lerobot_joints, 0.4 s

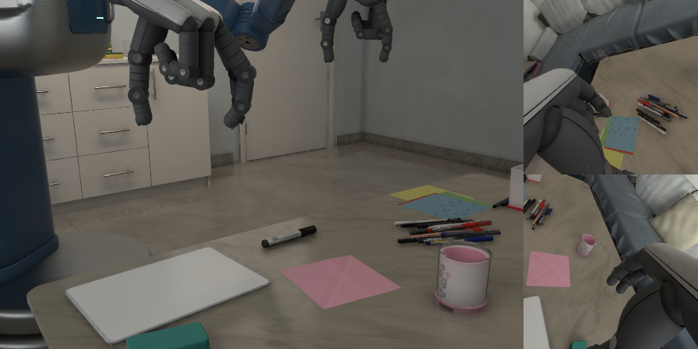R joints 0 108 -20 122 70 -31 43, 591 -519 803, 0 4 -100, 100 6 0, 104, tips 22 4 177, 33 132 178, 9 128 178, -14 57 94, -30 56 84. L joints 64 20 -56 98 36 -94 50, 805 8 859, 0 0 -100, -99 11 0, 67, tips 21 -4 177, 21 -124 178, 9 -62 105, -14 -56 94, -30 -55 85. Torso joints 211. Camera 825 -1174 898, -19 95 -26, 98 19 -2
{"right_j1.pos": -0.3, "right_j2.pos": 107.7, "right_j3.pos": -20.1, "right_j4.pos": 121.9, "right_j5.pos": 69.6, "right_j6.pos": -31.2, "right_j7.pos": 43.3, "right_grip.pos": 77, "right_thumb_x.pos": 21.6, "right_thumb_y.pos": 4.3, "right_thumb_z.pos": 176.8, "right_index_x.pos": 33.3, "right_index_y.pos": 131.7, "right_index_z.pos": 178.1, "right_middle_x.pos": 8.6, "right_middle_y.pos": 128.2, "right_middle_z.pos": 177.9, "right_ring_x.pos": -14.2, "right_ring_y.pos": 57.4, "right_ring_z.pos": 93.7, "right_little_x.pos": -30.2, "right_little_y.pos": 55.8, "right_little_z.pos": 84.5, "left_j1.pos": 64.0, "left_j2.pos": 20.2, "left_j3.pos": -55.5, "left_j4.pos": 98.2, "left_j5.pos": 35.5, "left_j6.pos": -93.7, "left_j7.pos": 50.2, "left_grip.pos": 49, "left_thumb_x.pos": 21.3, "left_thumb_y.pos": -4.3, "left_thumb_z.pos": 176.7, "left_index_x.pos": 21.5, "left_index_y.pos": -124.1, "left_index_z.pos": 178.1, "left_middle_x.pos": 8.7, "left_middle_y.pos": -61.9, "left_middle_z.pos": 105.5, "left_ring_x.pos": -13.9, "left_ring_y.pos": -56.5, "left_ring_z.pos": 93.8, "left_little_x.pos": -30.2, "left_little_y.pos": -55.1, "left_little_z.pos": 85.2, "t1.pos": 211.3}

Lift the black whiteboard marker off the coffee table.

{"right_j1.pos": -2.5, "right_j2.pos": 107.0, "right_j3.pos": -18.5, "right_j4.pos": 120.0, "right_j5.pos": 76.2, "right_j6.pos": -28.5, "right_j7.pos": 35.0, "right_grip.pos": 53, "right_thumb_x.pos": 21.5, "right_thumb_y.pos": 21.0, "right_thumb_z.pos": 176.8, "right_index_x.pos": 33.2, "right_index_y.pos": 113.7, "right_index_z.pos": 178.0, "right_middle_x.pos": 8.6, "right_middle_y.pos": 110.2, "right_middle_z.pos": 177.9, "right_ring_x.pos": -14.3, "right_ring_y.pos": 57.5, "right_ring_z.pos": 93.7, "right_little_x.pos": -29.7, "right_little_y.pos": 55.9, "right_little_z.pos": 84.2, "left_j1.pos": 58.2, "left_j2.pos": 20.0, "left_j3.pos": -59.6, "left_j4.pos": 101.7, "left_j5.pos": 33.2, "left_j6.pos": -87.9, "left_j7.pos": 49.3, "left_grip.pos": 33, "left_thumb_x.pos": 21.1, "left_thumb_y.pos": -20.2, "left_thumb_z.pos": 175.8, "left_index_x.pos": 21.3, "left_index_y.pos": -105.9, "left_index_z.pos": 165.2, "left_middle_x.pos": 8.7, "left_middle_y.pos": -61.9, "left_middle_z.pos": 105.3, "left_ring_x.pos": -13.9, "left_ring_y.pos": -56.6, "left_ring_z.pos": 93.7, "left_little_x.pos": -30.2, "left_little_y.pos": -55.2, "left_little_z.pos": 85.7, "t1.pos": 210.9}
